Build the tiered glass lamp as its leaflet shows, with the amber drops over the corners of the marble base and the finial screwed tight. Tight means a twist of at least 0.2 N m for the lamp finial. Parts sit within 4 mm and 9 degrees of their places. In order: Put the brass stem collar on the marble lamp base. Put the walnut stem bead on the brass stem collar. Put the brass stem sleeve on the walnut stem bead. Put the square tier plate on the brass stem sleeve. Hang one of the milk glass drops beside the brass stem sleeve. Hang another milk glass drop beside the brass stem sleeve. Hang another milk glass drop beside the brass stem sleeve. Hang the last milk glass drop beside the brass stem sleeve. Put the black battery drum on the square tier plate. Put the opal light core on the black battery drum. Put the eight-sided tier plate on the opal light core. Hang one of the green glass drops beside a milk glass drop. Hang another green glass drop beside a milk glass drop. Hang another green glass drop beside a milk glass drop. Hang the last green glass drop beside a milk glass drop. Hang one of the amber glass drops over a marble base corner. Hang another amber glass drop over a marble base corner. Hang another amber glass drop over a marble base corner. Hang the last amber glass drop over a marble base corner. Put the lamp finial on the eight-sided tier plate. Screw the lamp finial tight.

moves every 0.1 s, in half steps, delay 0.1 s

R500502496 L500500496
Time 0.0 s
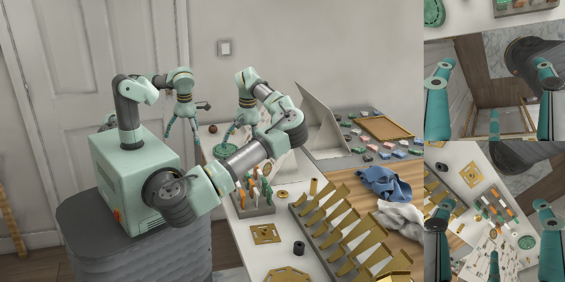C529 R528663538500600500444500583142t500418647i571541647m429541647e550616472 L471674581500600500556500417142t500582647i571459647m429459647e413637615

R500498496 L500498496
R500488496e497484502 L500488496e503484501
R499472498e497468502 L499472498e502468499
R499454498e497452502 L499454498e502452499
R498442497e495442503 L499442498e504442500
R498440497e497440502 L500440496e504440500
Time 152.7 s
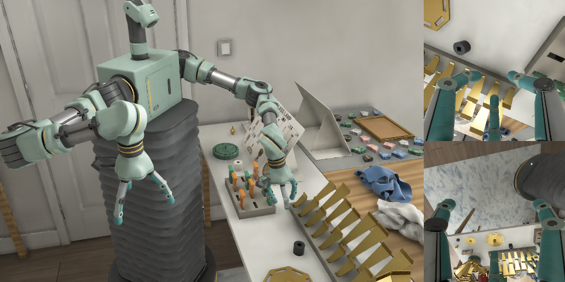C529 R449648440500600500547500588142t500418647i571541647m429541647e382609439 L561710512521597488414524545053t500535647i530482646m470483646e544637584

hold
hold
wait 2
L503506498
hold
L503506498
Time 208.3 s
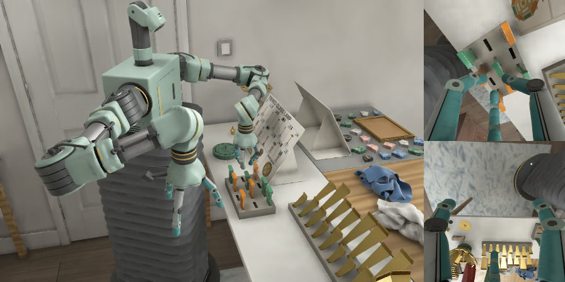C529 R482648431500600500529500596142t500418647i571541647m429541647e415610418 L529701565500600500598500521031t500524647i520489646m480488647e545634632

hold
hold
L499502503
L500502504
hold
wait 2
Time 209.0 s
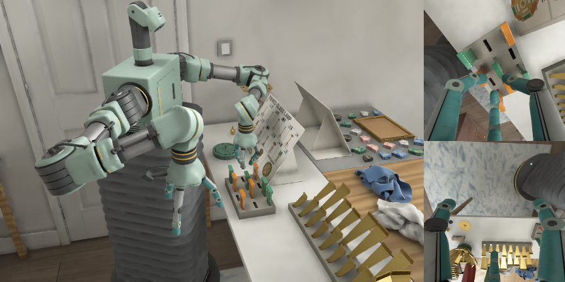C529 R482648431500600500529500596142t500418647i571541647m429541647e415610418 L529701565500600500598500521031t500524647i520489646m480488647e545634633

L500520504
L502538503
L502562503
L501570502t500495500i497502500m504502500
L501562502i496502500m505503500
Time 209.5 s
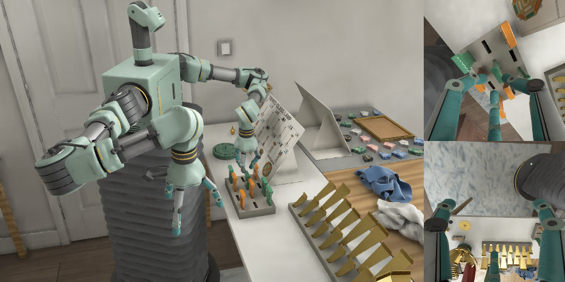C529 R482648431500600500529500596142t500418647i571541647m429541647e415610418 L530709565500600500598500521029t500523647i520489646m480489647e544640633

L499546503t500494500
L499526503t500499500i496502500m505503500
Li496502500m505503499
Li496503500m500501499
Li496503500
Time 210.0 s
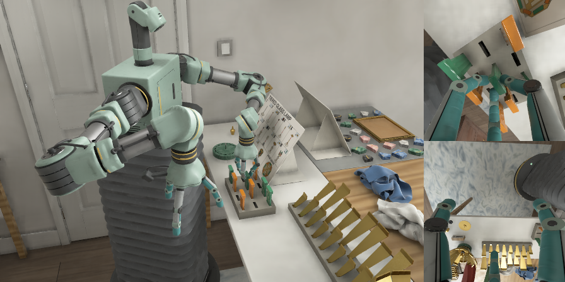C529 R482648431500600500529500596142t500418647i571541647m429541647e415610418 L530715565500600500598500521019t500520647i514491647m486491647e543643633

Li496503500
Lt500497499i498502499m502502500
Lt500492497i494504496m508505497
Lt500488495i489507493m512507494
Lt500487494i488508492m512508493
L498498501t500487494i491509494m509508495
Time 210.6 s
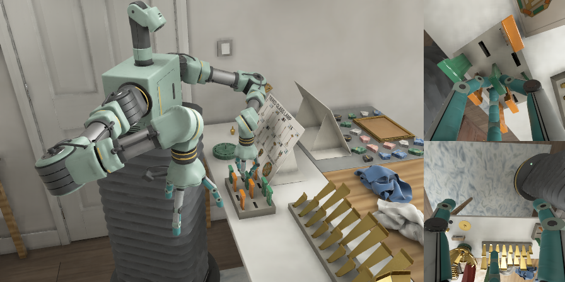C529 R482648431500600500529500596142t500418647i571541647m429541647e415610418 L530715565500600500598500521012t500519647i508492645m491492645e543643633

L498478501i495509495m505508496
L498454501t500488495i496509496
L498418501i496510496m504508496
L498396504
L500390512
